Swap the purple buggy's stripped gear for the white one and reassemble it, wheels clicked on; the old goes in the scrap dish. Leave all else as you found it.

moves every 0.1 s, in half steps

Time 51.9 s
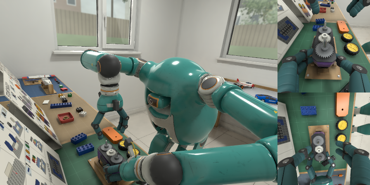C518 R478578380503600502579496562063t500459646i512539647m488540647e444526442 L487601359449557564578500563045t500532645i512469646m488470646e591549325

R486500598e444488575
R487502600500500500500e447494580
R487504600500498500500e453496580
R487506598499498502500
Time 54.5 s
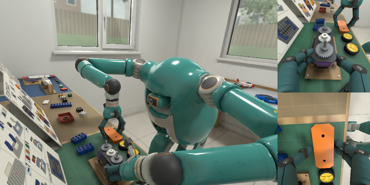C518 R472609422500600500578500562063t500459646i512539647m488540647e424539477 L487601359449557564578500563045t500532645i512469646m488470646e591549325

Rt500505500i500495500m500495500
Rt500505500i500495500m500495500
Rt500505500i500495500m500495500
Rt500505500i500495500m500495500
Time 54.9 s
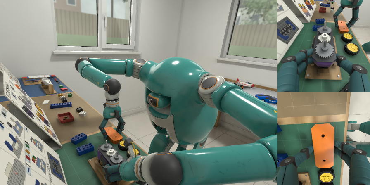C518 R472609422500600500578500562052t500465646i512534647m488534647e424539477 L487601359449557564578500563045t500532645i512469646m488470646e591549325

Rt500505500i500495500m500495500
Rt500501500i500499500m500495500
Rt500504499i500497499m500497499
Rt500511497i500492498m500493498
Rt500518495i500488497m500489497
R500498500t500518495i500487497m500488497
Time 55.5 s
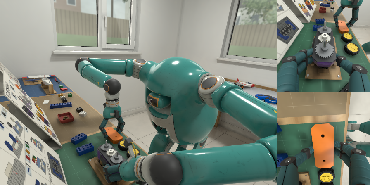C518 R472609422500600500578500562047t500467645i512532646m488532646e424539477 L487601359449557564578500563045t500532645i512469646m488470646e591549325

R500486500m500487497
R499468498i500486497
R499442498
R500418494
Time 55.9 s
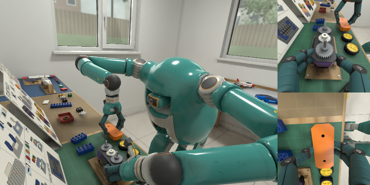C518 R472602422500600500578500562046t500468645i512531646m488531646e424535477 L487601359449557564578500563045t500532645i512469646m488470646e591549325

R501404482e507438496
R505404464
R508418438
R511440415
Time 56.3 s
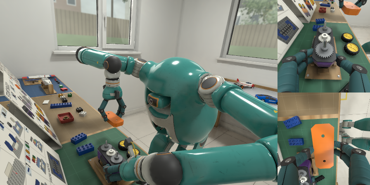C518 R473582414500600500578500562046t500468645i512531646m488531646e428524472 L487601359449557564578500563045t500532645i512469646m488470646e591549325

R513464402
R515482394
R515496392e548496414
R514500389498498501500
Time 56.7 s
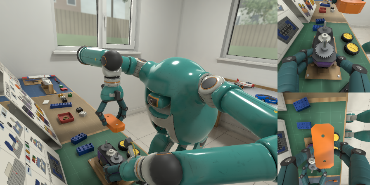C518 R477577393501600501578499562046t500468645i512531646m488531646e437523454 L487601359449557564578500563045t500532645i512469646m488470646e591549325

R514502389
R514506396
R511512420
R505520449
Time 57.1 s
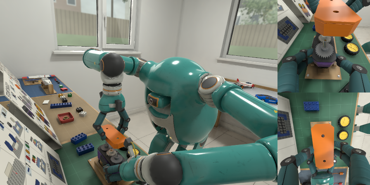C518 R480577372501600501578499563046t500468645i512531646m488531646e449525438 L487601359449557564578500563045t500532645i512469646m488470646e590549325

R499520475
R498514491
hold
hold
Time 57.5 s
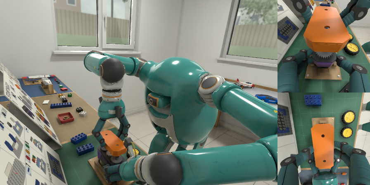C518 R480580368500600500578500563046t500468645i512531646m488531646e451526436 L487601359449557564578500563045t500532645i512469646m488470646e591549325

hold
R498506499500502500500
R498512499
R498516499
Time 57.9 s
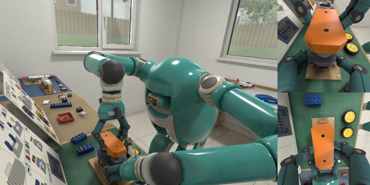C518 R480582369500600500578500562046t500468645i512531646m488531646e451527436 L487601359449557564578500563045t500532645i512469646m488470646e591549325

R498518499
R500518500e497502503
R500518500
R498516499
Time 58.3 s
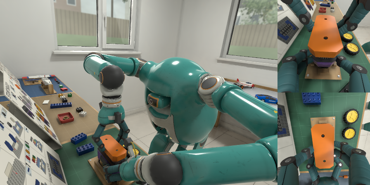C518 R480586369500600500578500562046t500468645i512531646m488531646e450528436 L487601359449557564578500563045t500532645i512469646m488470646e591549325

R498518499
R500522500
R500522500
R501516498
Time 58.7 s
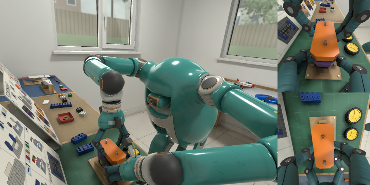C518 R480590369500600500578500562046t500468645i512531646m488531646e450531436 L487601359449557564578500563045t500532645i512469646m488470646e591549325

R499508498
hold
R498502499
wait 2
Rt500509499i500493499m500493499
Rt500501500i500499500m500499500
Rt500498500i500502500m500502500
Rt500498500i500503500m500503500
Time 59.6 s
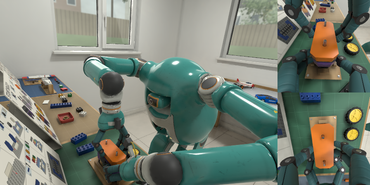C518 R480590369500600500578500562050t500466645i512533646m488533646e450531436 L487601359449557564578500563045t500532645i512469646m488470646e591549325

Rt500497500i500504500m500504500
Rt500494500i500506500m500506500
hold
hold
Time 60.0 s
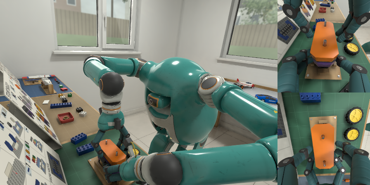C518 R480590369500600500578500562060t500460645i512538646m488538646e450531436 L487601359449557564578500563045t500532645i512469646m488470646e591549325

hold
hold
R500490500
R500472500
R507454506
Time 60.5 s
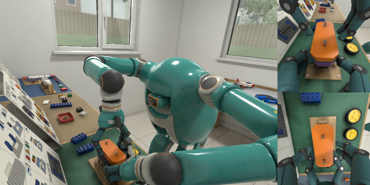C518 R480588369500600500578500562062t500460645i512539646m488539646e450530436 L487601359449557564578500563045t500532645i512469646m488470646e591549325

R518444518
R535456536e494466515
R551482555e489474517
R558510563
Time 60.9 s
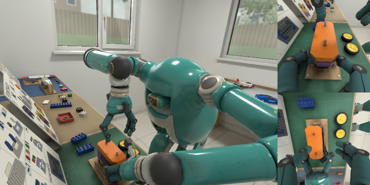C518 R487579376500600499578500562062t500460645i512539646m488539646e448524439 L487601359449557564578500563045t500532645i512469646m488470646e591549325

R558530563
R551550555
R538570541502500501500
R526576526
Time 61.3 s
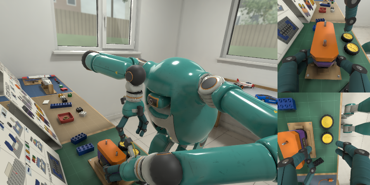C518 R498589388499600499578501562062t500460645i512539646m488539646e446528440 L487601359449557564578500563045t500532645i512469646m488470646e591549325

R512568514e500532494
R505548506
R500524500
hold
